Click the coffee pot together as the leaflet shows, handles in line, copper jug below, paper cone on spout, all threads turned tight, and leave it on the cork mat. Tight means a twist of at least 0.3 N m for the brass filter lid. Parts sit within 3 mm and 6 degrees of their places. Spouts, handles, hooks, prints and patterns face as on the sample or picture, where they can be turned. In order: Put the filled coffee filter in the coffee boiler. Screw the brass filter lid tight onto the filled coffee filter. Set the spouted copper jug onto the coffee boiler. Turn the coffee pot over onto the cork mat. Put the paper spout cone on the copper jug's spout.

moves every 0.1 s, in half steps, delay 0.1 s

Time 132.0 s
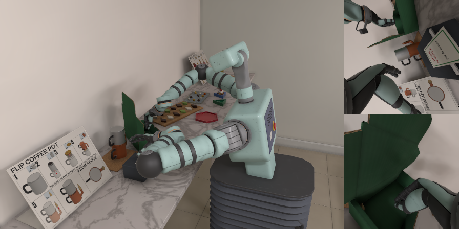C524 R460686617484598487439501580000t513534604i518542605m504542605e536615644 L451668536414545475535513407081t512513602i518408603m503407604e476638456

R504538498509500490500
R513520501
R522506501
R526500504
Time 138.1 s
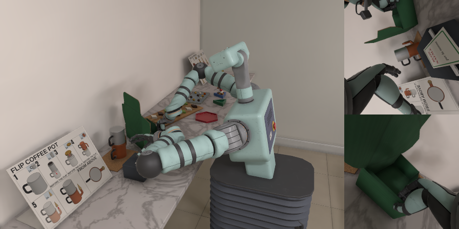C524 R478693613494600497446499584007t513530604i518548606m504550605e537611643 L451669537415545474535513407081t512513602i518408603m503407604e476638456

Ri499495499
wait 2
R506496508500494500500
R511496519500488500500
R514496527500484500500
R514498531500482500500
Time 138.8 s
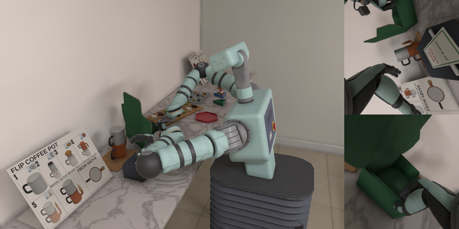C524 R479692617494600496440499580007t513530604i517548606m504550605e540610646 L451669537415545474535513407081t512513602i518408603m503407604e476638456

R517498532500482500500
R517496532500482500500
R515496533500482500500
R515498533500482500500
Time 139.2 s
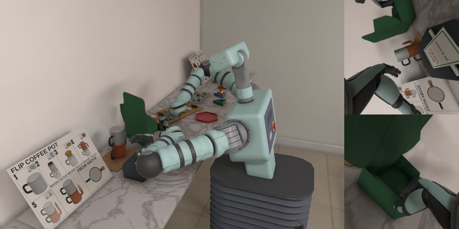C524 R482692624495600496429499571007t513530604i517548606m504549605e548610653 L451669537415545474535513407081t512513602i518408603m503407604e476638456

R515498533500480500500
R512496532500480500500
R511496530500482500500
R509498529500484500500
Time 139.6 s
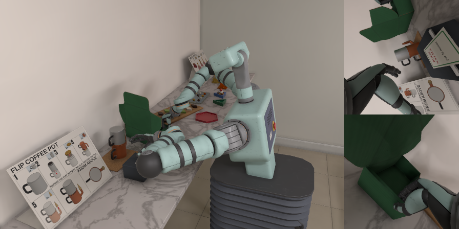C524 R485692631496600495420499560007t513530604i517548606m504549605e557610659 L451669537415545474535513407081t512513602i518408603m503407604e476638456

R507498525500486500500
R506496519500490500500
R504496509500494500500
hold
